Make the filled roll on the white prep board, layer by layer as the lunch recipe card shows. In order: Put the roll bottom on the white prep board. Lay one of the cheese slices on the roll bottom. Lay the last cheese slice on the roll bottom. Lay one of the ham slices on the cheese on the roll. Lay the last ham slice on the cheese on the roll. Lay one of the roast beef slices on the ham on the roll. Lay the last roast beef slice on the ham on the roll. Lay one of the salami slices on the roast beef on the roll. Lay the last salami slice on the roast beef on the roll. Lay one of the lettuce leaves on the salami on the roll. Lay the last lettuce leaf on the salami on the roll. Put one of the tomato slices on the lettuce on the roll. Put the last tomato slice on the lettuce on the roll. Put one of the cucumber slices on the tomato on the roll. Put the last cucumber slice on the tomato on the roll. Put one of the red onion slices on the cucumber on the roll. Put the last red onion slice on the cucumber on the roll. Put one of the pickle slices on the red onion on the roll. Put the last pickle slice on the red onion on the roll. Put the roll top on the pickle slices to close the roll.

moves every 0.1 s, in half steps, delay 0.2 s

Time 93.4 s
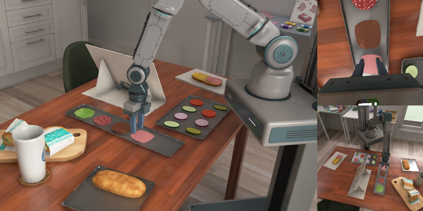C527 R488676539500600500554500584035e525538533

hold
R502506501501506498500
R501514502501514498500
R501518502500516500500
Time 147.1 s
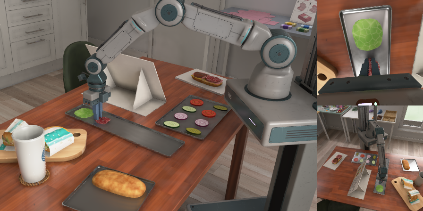C527 R447680566500600501554499584008e513565553

hold
hold
R502508501501500498497
hold
hold
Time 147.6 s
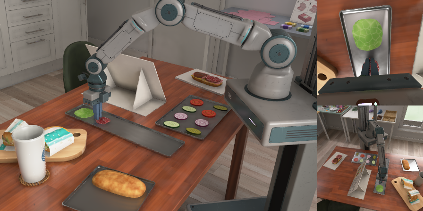C527 R447680566500600501554499584003e513565553

R502488501498500499505
R504466499
R523440492
R547430479
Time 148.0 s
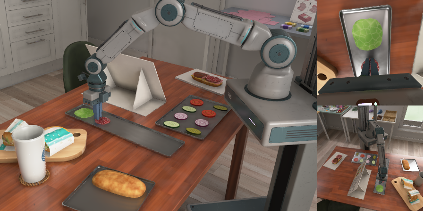C527 R447679566501600501554499584003e513564553

R574444470
R594466465
R604482466
R608486469
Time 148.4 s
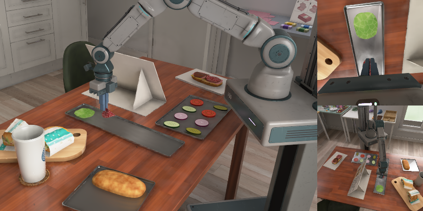C527 R454668563500600500554500584003e519548551

R611488473
R612488482
R612488490
R612488499
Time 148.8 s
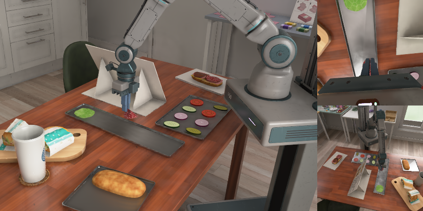C527 R479663555500600500554500584003e528533547

R611488509
R610490521
R607490535
R601490548
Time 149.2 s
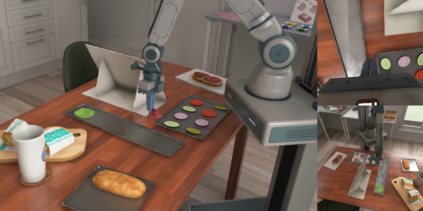C527 R503661555500600500554500584003e538522548

R596490561502500501500
R589492569
R578492579
R570492587
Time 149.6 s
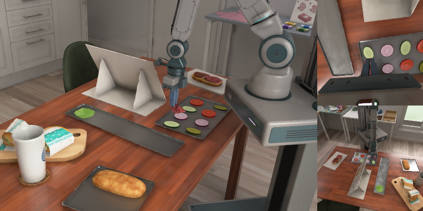C527 R525659564500600500554500584003e547516557

R562492593
R555494597
R548494602
R543494604
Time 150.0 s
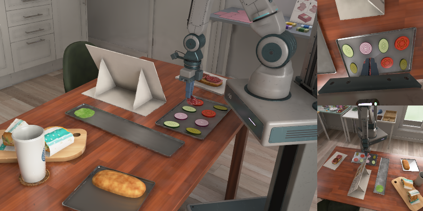C527 R541657582500600500554500584003e557513571

R536494607500500500500
R531496610
R527496611
R524496612
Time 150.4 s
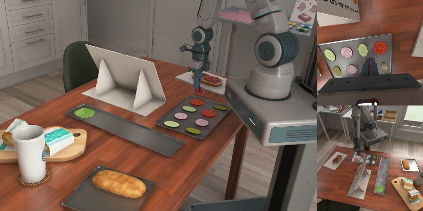C527 R550656604500600500554500584003e569514585

R520498611
R518498612e540528552
R514500611
R511500613
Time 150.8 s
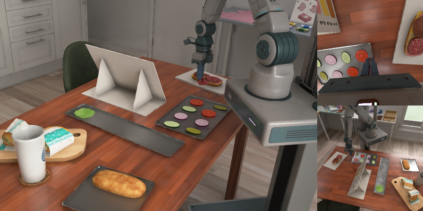C527 R556655628500600500554500584003e578518597

R508502612
R507502614
R507504614
R506506611
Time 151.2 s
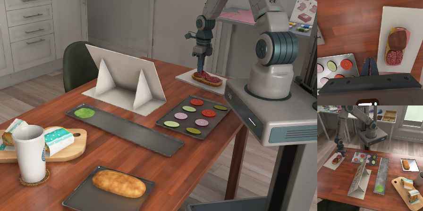C527 R558655652501600500554500584003e585526607

R502520602
R502532587
R500540554
R499540520501500502540
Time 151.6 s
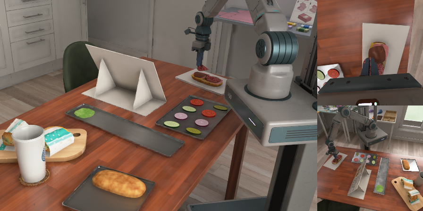C527 R560657675501600500554500584003e587538618

R499526502501500502540
R500508500500500500526
hold
hold
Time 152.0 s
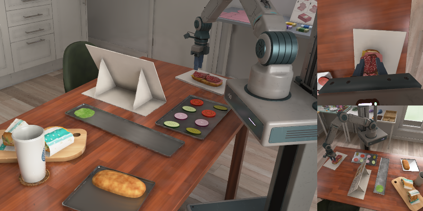C527 R560665682500600500554500584043e586547623

hold
R498480499
R491460494
R471446476
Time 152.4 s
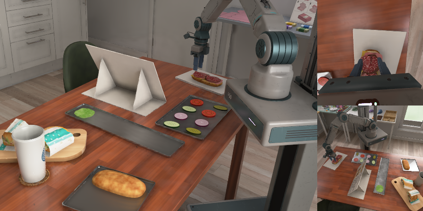C527 R560665682500600500554500584044e586547623

R449444458
R434442445500506500500
R427444439500512500500
R425444439500520500500e465456453
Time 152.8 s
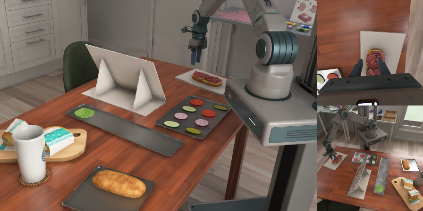C527 R556656679500600500554500584044e584539618

R425446439498524499497e465460453
R425446439498528499500e463462451
R426446437500528500500e464464449
R426446437500528500500
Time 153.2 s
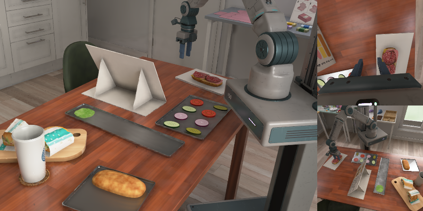C527 R538643665500600500565500576041e576529608

R425446439498528499500
R425448439498528499500
R423448438500528500497
R424448436500528500500
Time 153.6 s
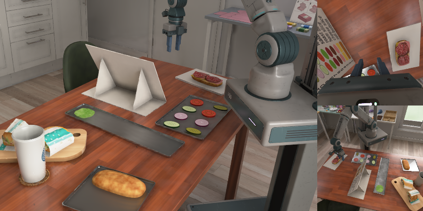C527 R522631652500600500580500561041e568522597

R425448439500528500500
R425450439498528499500
R423450438498528499497
R422454436500528500500
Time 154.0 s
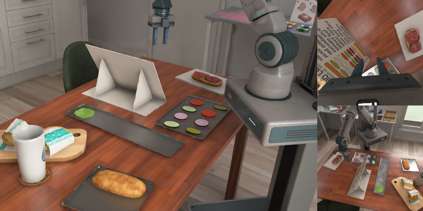C527 R506620639500600501590500543038e562518586

R420462433500528500500
R418470433500528500500e466510472
R417478432498528499497
R415488432498528499500
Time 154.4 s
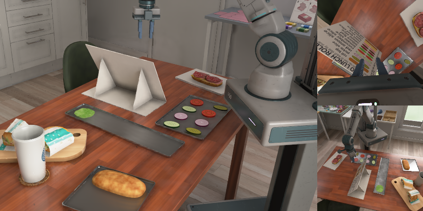C527 R489610625500600500597500523035e555518578

R415498430500528500500
R417514430500528500500
R420528433500528500500
R427550441500528500500
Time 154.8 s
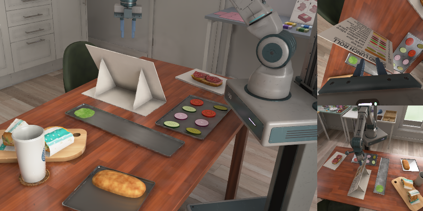C527 R471607611500600500600500502032e545522572

R434568445500528500500
R446584455500528500500
R453592460499528502500
R459596466499528502500
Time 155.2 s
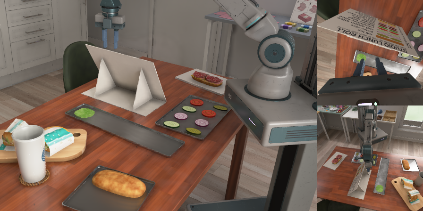C527 R455617598501600500598499481032e533533566

R463598469502528501500
R465600470502528501500
R468602473500528500500
R469602475499522502500
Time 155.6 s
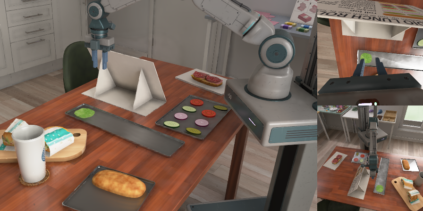C527 R446637590501600500592499461032e523547563

R469602475499514502500
R471598476
R475590479500502500500
R483570485
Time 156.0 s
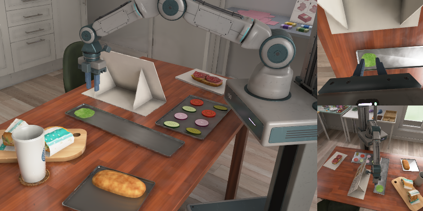C527 R439659584500600500585500447032e515564560

R492546492
R497522497
R498510499
hold
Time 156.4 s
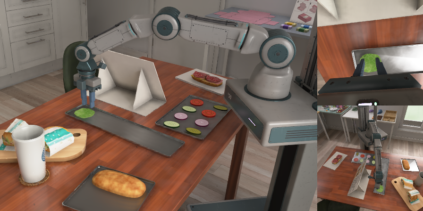C527 R435674581501600500584499446032e511579559

hold
hold
R500510500
R500520500
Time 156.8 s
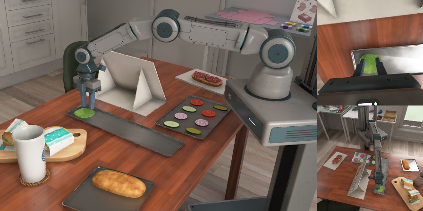C527 R435676581500600500584500446032e511580559

R502520501
R500512500
R500508500
hold
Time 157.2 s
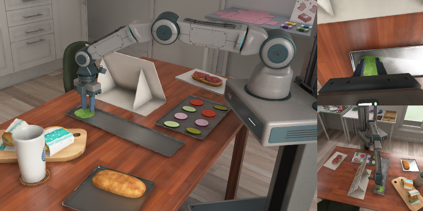C527 R435679581500600500584500446032e511583559

hold
R500502500500500500495
hold
R502502501500500500495
hold
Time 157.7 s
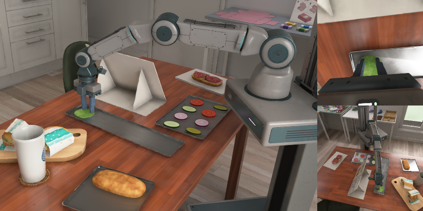C527 R435679581500600500584500446032e511583559

R500502500500500500495
R500502500
R500502500500500500495
hold
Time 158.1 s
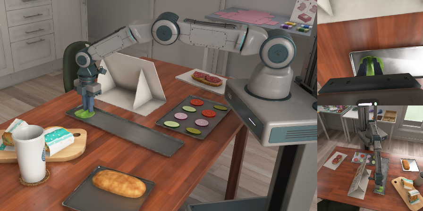C527 R435679581500600500584500446017e511583559

R500502500500500500496
hold
R501502498500500500497
hold
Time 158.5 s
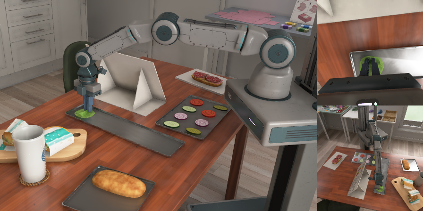C527 R435679581500600500584500446008e511583559

hold
hold
R500484500500500500497
R502462499
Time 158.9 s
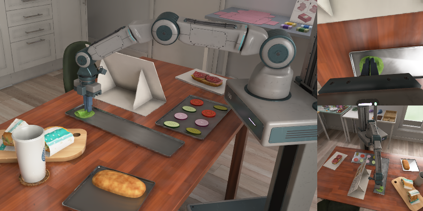C527 R435679581500600500584500446003e511583559

R515434490e510422501
R531422477500500500505e519394493
R553426462
R574444449
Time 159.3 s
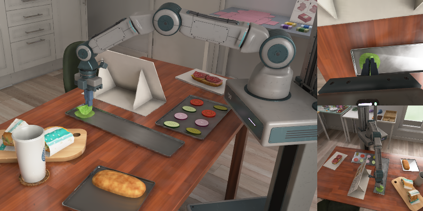C527 R437670580499600500584501446002e512574559

R585454446
R589456447
R591458452
R592460456
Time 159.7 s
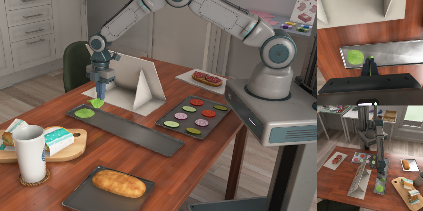C527 R452658569499600500584501446002e519549553

R595460463
R597460470
R599462477
R602462484
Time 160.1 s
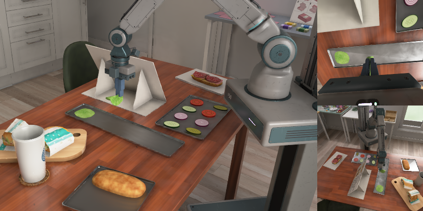C527 R472650560499600500584501446002e531530547

R603464494
R603466502501500498500
R604470515
R603476525e568456518
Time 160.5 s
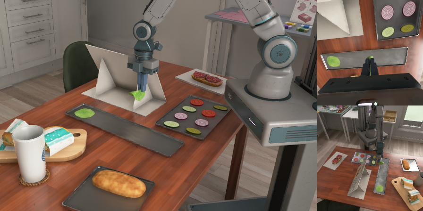C527 R494642557499600500584501446002e545515545

R602484537
R597492548
R593500556
R587504562
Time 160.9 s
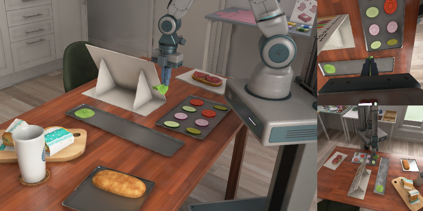C527 R516637563499600500584501446002e560506548

R582510572
R577512576
R572514581
R569514584
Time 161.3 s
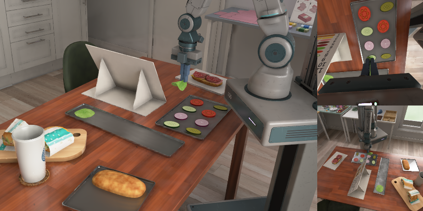C527 R534639577500600500584500446002e568503554

R563516589
R561518591
R556518593
R553518595
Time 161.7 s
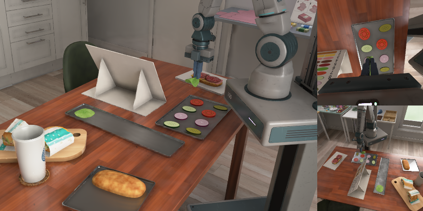C527 R547642593500600499584500446002e572504565

R551516596
R549518598
R545518597e526528565
R542518598
